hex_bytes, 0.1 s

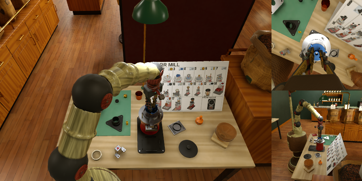R 82 848 637, 1 100 1, 86 -1 51, 20. Base. Camera 1084, -1 75 67, 100 1 0

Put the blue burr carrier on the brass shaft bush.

7FA80781B800800800ECC800800800
